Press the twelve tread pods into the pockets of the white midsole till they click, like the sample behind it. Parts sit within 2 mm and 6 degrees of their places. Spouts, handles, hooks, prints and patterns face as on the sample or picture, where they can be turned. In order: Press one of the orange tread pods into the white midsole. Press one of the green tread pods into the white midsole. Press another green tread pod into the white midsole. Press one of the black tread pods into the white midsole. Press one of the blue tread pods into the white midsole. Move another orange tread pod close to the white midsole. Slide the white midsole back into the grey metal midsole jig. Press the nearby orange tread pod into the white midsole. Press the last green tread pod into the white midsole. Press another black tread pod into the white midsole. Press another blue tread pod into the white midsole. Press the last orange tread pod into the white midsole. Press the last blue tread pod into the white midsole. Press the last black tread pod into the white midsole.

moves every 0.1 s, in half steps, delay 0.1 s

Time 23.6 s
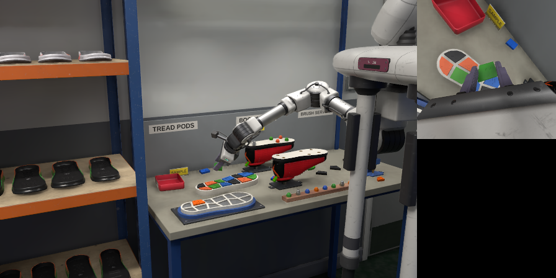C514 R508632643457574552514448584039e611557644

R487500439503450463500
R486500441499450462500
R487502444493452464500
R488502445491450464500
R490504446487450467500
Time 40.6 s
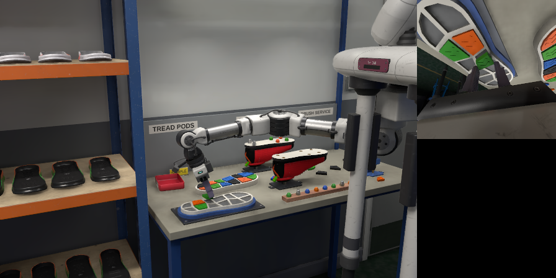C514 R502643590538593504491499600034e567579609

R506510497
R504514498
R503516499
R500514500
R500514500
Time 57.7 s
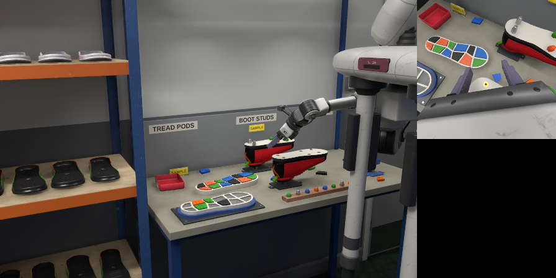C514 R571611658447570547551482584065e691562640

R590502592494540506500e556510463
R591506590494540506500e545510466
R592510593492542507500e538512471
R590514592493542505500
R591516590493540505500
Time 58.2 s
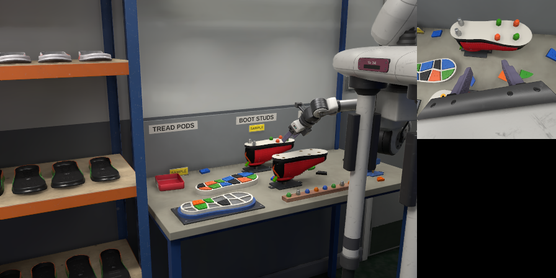C514 R594612682462570560579491560065e704565631

R589520589495542504500
R589524589495542504500
R586528590500542504500
R587534588504542505500e503526502
R586540587510542503500e499528506
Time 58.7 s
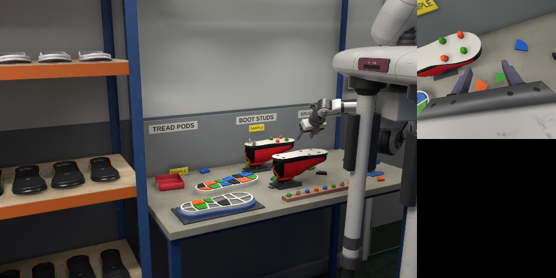C514 R617618705483572567596497528065e709571628

R581546587514538504500
R574556587517532503500
R568564586515526502500
R555572576512518503500
R541576565511512502500e487556511
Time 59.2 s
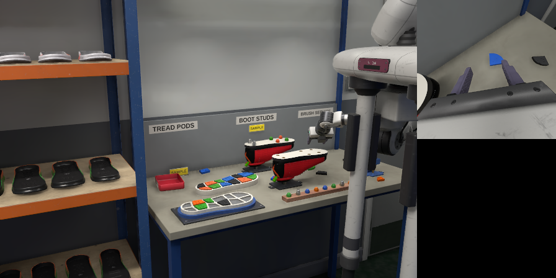C514 R638631728504564576600499496065e708582631

R525570549e484544512
R512556535504502500500
R502536520
R499520509
hold
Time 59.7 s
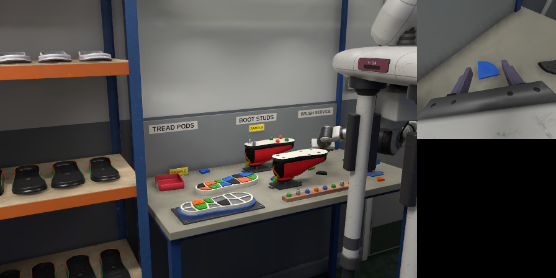C514 R645647740508560579599500490065e704593633

R498502499
hold
hold
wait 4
R500508504
R500516507
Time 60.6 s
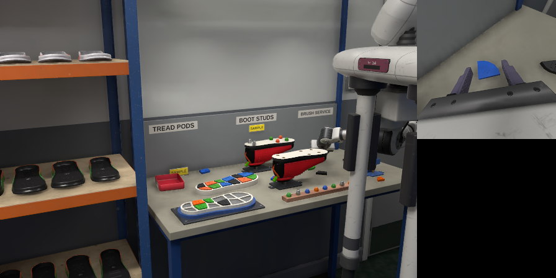C514 R645648740508560579599500490065e704594633

R499522509500502500500
R499522509
R500518507
R501512505
R501506503
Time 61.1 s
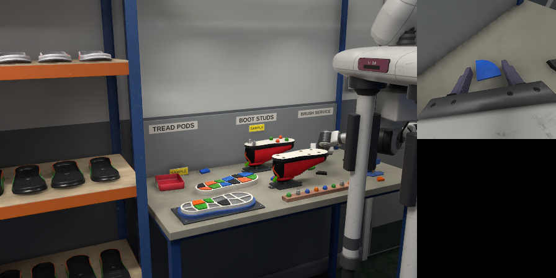C514 R645653742509560579599500489065e702597634

hold
hold
R500500500500500500475
hold
hold
hold
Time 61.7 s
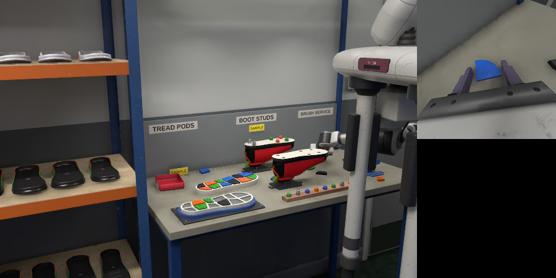C514 R645653742509560579599500489055e702598634

hold
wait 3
R499490497
R499478495
R496456486e507468500
R492438474498500499500
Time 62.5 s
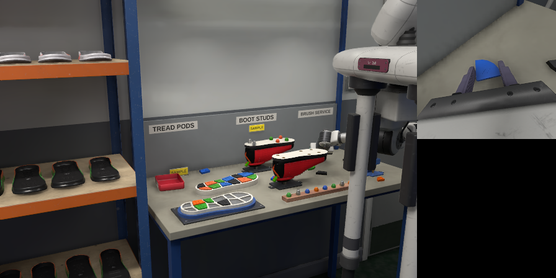C514 R645651742508560579599500489050e703597634

R482420459498498499500
R473412447498496496500
R462408438498496496500
R450410431495494497500e502432497
R439416425493492496500e495434501
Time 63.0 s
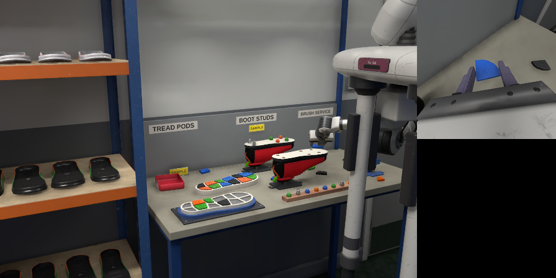C514 R639631731508561579600498491050e706584632

R434420422494492494500e484440507
R426426420494490494500e481446509
R420436419493488496500e474450513
R417442417495488497500
R414450413494486499500
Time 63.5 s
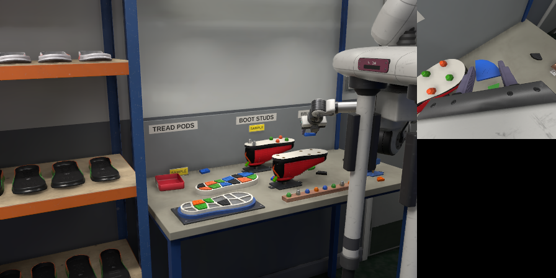C514 R622611711504565576600494500050e703569633

R411458411495484501500
R409466410495484504500
R408474407495484504500
R407482406496484507500
R407492406495482509500
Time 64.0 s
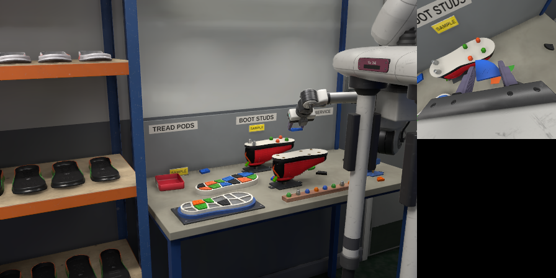C514 R599601687493568573599495514050e693562639

R408502404495480509500
R407510406497480510500
R408518407497482510500e424500532
R410526408497482510500e420502530
R412532409498482508500
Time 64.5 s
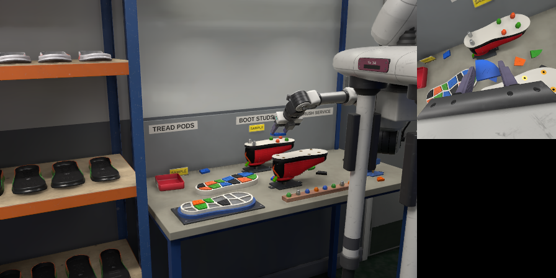C514 R575601663476569569595503530050e675561647

R415540411500482507500
R417546412501484505500
R423550413503486502500
R430552413507488500500
R443558411508490498500
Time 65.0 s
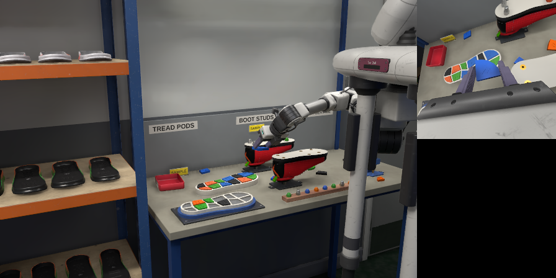C514 R553612640463567565590508543050e648563653

R451562409508490498500e374518486
R455562411508492498500e369496470
R454564415510494499500e366490456
R454562424508498498500e370490445
R454562436505498499500e390504447
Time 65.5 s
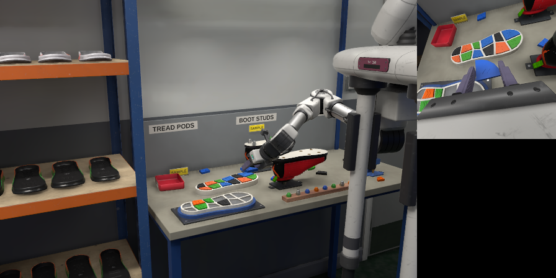C514 R540628617459562567586502550050e614565647

R460552453e415504451
R470546468e442500461
R481530482e466496475
R491518492e484502488
R497506498e495506497
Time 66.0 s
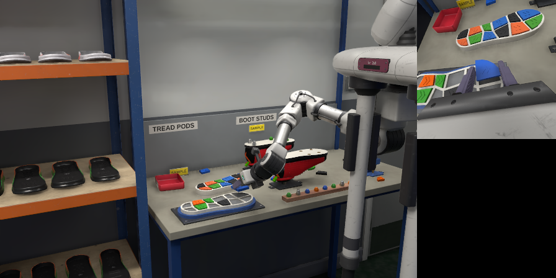C514 R531641606459560569586500551050e593565636

hold
hold
R500500500
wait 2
R503502499
R504506498
R504508498
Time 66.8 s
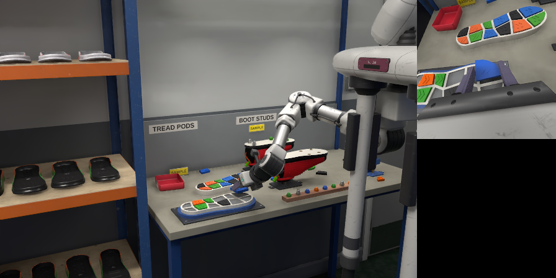C514 R530642606459560568586500551051e593566636

R504508498501502498500
R504510498
R501514498500500500500
R500516500
R500514500
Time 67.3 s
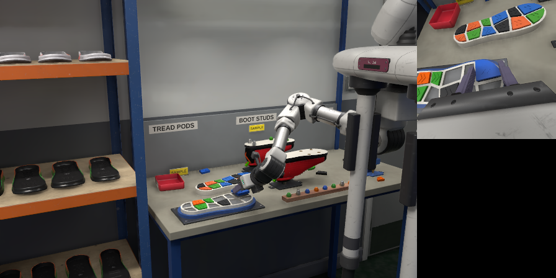C514 R531644605460560569586500550051e592568636

R498512499
R500516500
R500518500
R502522501
R502528501
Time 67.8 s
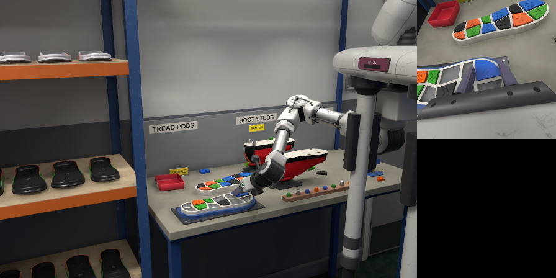C514 R531647605459560569586500551051e591570635

R502530501
R502532501
R502532501495500497510
hold
hold
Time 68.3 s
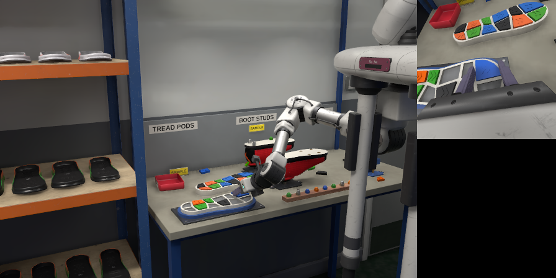C514 R531647605459558571586499551051e590570635

hold
hold
hold
R497516498
R497502498
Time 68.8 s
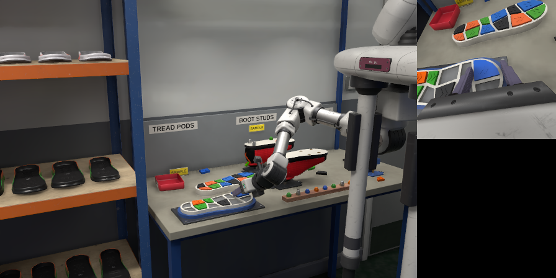C514 R532647606458557570587502550060e591571635

R498490496
R500478496
R515456497497500498500
R533440503496502500500e536452514
R553428517490506501500
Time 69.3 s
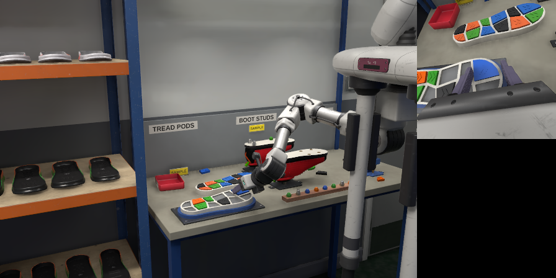C514 R532643605460560569587500550062e593567636

R561420534487510502481
R560420551482516503500
R558422564479522504500
R557424573477528507500
R558428575480534511500
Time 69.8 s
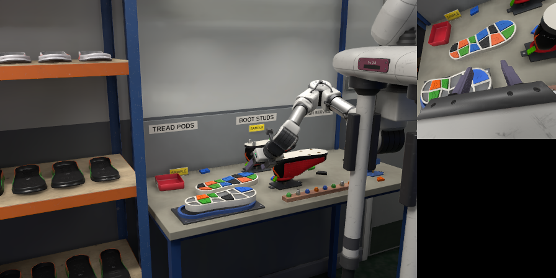C514 R547623615466568565592508539061e617554645

R563432579486538513500
R569438580490540513500
R578446580496542511500
R588454579499544509500
R597464575502546504500
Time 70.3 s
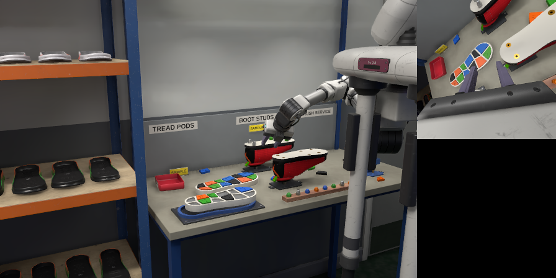C514 R564606635480573565597522506042e648551649

R604474568504548500500
R611486560502548497500
R618496552499546495500
R623508544495546493500
R625516536492546490500
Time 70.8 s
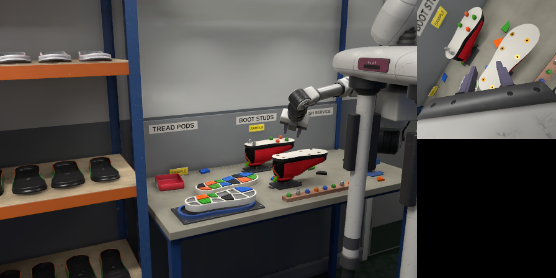C514 R592600652508573568591522466042e670549645

R625522529490544489500e575482458
R626526523489542491500e577474448
R627530516491542492500
R627536512492542490500
R627542509493540489500
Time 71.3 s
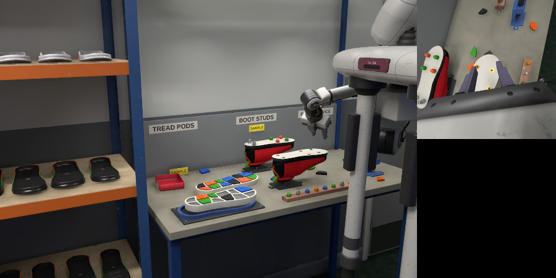C514 R625605658538576553572511432042e691547634

R626546506494538490500
R623550504497532489500
R619552502497528489500
R616552496499522490500
R616552487501516491500
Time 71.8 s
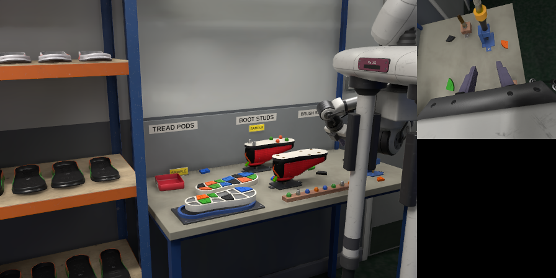C514 R657618660559574534548502412042e707551622

R618554481501510494500
R612560482500506496500
R592568493
R569574508
R546570516
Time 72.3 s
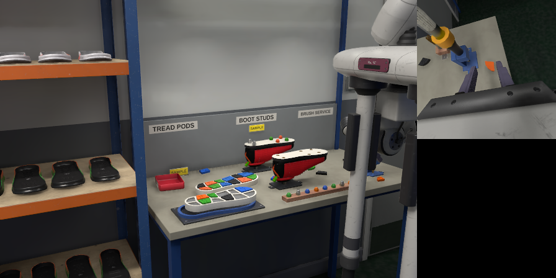C514 R686633656565570528540500408042e722555605

R530558513
R517538507
R508520502
R503508502
hold
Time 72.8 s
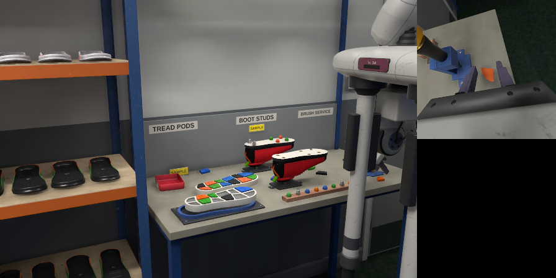C514 R693646659565570528540500408042e725562604

hold
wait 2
R501508503500498500500
R501518505500496500500
R505526507500496500500
R506526506500496500500
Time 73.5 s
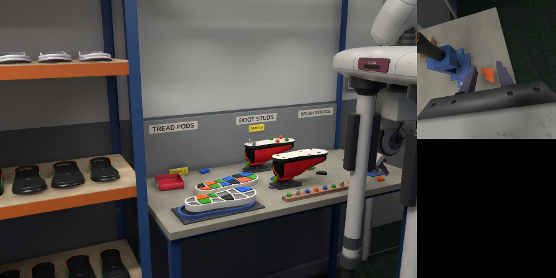C514 R694648659565571529541500409042e725563604

R507522504
R503516502
hold
hold
R502500501
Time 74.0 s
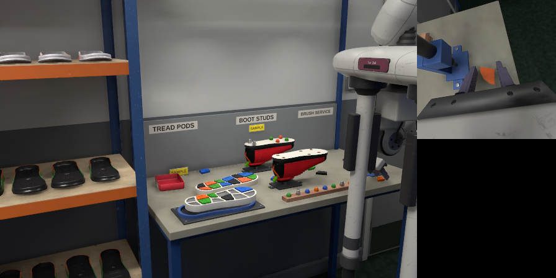C514 R695653660564571530543500410042e725566605

R502500501500500500476
hold
hold
hold
hold
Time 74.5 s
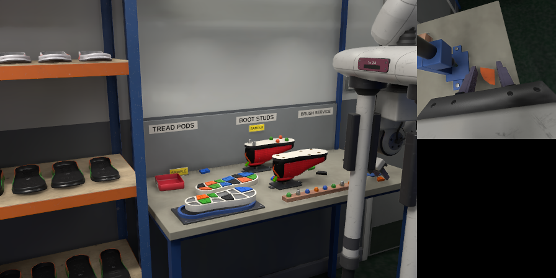C514 R695653661564571530543500410038e725566605

hold
hold
hold
R498490499
R495476497
R485456494
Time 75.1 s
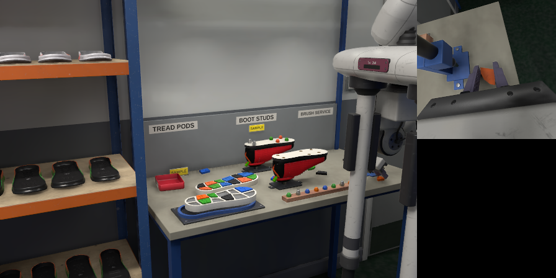C514 R695651660564571530543500410029e725566605

R476438490
R462420482
R450410478
R438412475
R428422476
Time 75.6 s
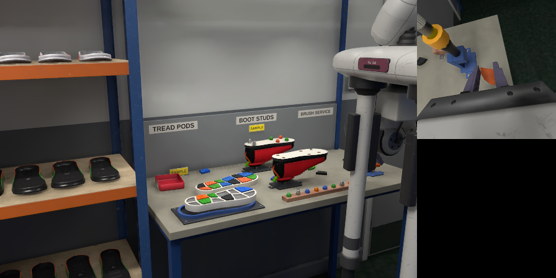C514 R686633656564570531543500410029e723556603

R408438490499498502500e451472560
R388450506
R372460518498496503500
R367466517498494503500
R381468502498490503500
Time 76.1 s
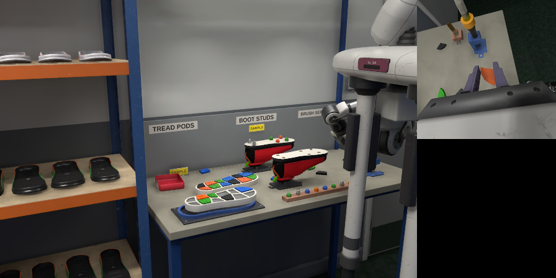C514 R658618657562572531545500411029e709550620

R396466483499486506500
R398466473499482509500
R388468469500476512500
R378474471502470513500
R374480470504466514500e415498543
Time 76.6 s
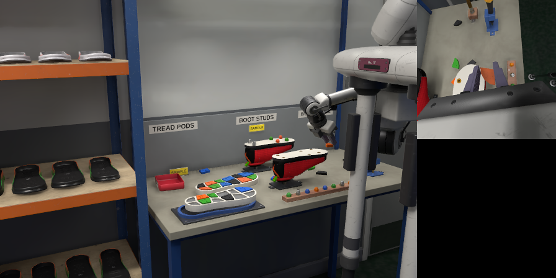C514 R629610652551576541559503419029e689547636

R374484470507464516500
R374488470510462515500
R374492470510460515500
R374496466512460516500
R377498465510458518500
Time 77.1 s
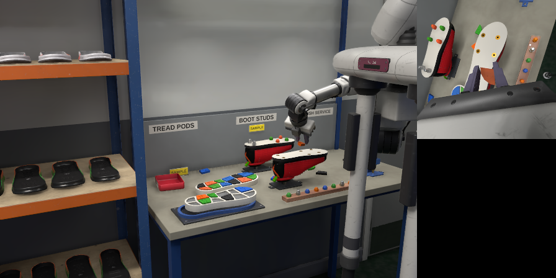C514 R597606644525577559581517444029e665545644

R378500459510456518500e419506513
R381504454509456517500
R385508447507456516500
R390510438503454511500
R397514431500454507500
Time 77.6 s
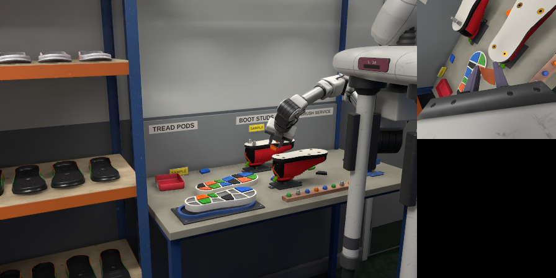C514 R566607632489573568592533480029e643546647

R400520425501454503500
R401524424500456496500e410536496
R400526425501458491500e402552494
R402530426503462488500e401542484
R404534426505462484500
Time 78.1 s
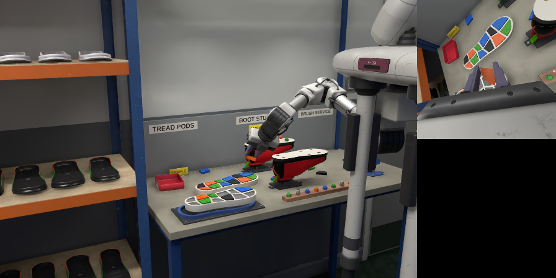C514 R539613613466573559594530516029e620553646

R406538427506464482500
R407540429508464482500
R409542430512464484500
R409544430515466486500
R407546434516470488500
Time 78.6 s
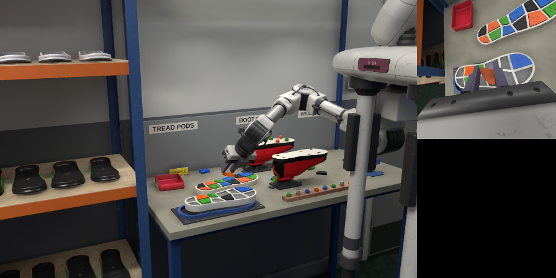C514 R515623594460575553587513548029e594558634

R405548437514476492500
R403550443513480494500
R405548452511484497500
R412548460508490498500
R430542473504494500500
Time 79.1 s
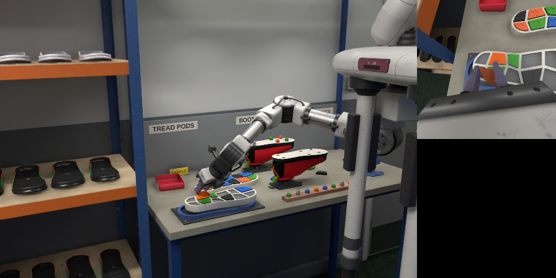C514 R490636579455572554577501564029e573567616

R446534485
R468522495
R484514500
R495506501
R497502501
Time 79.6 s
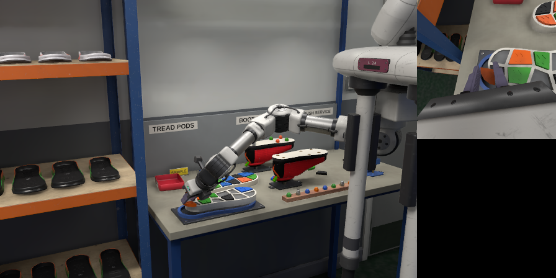C514 R480643576454571554576500565029e566574607

hold
hold
hold
R500490500
R502478501
R501458510
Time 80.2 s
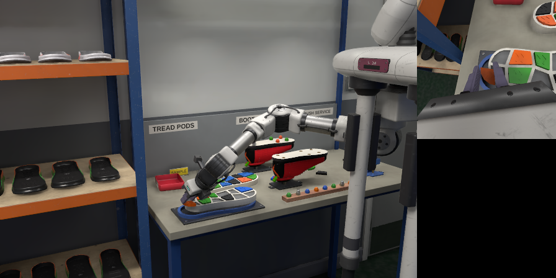C514 R480641576454571554576500565029e566574606

R498448524501500503500e514464515
R484452555503500506500
R471466585507498508500
R462482608508500507500
R459500610508502502500
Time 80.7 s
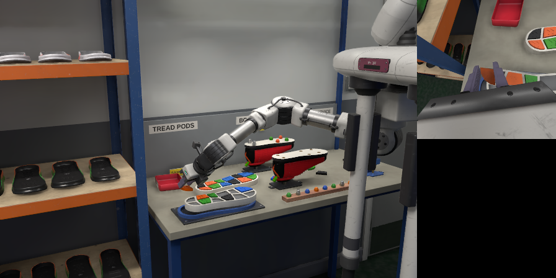C514 R476631589451567555575501566029e570567612

R458526603504502498500
R460552592499502495500
R467572573494500494500
R472582551493498496500
R479576532495498497500
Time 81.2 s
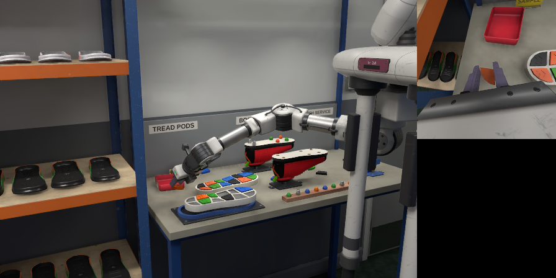C514 R467642613454569556576499564029e572575616

R484562519497498498500
R490538508
R497522505e498508496
R499508502e497500498
Re498500499
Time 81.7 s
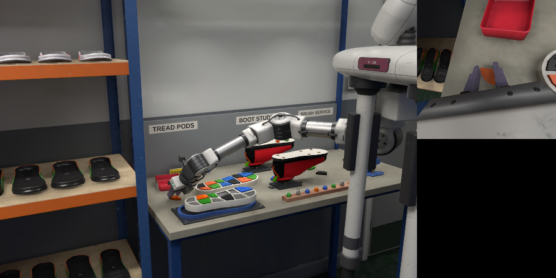C514 R464653617454571554576500565029e570583615

hold
hold
R500502500500500500514
hold
hold
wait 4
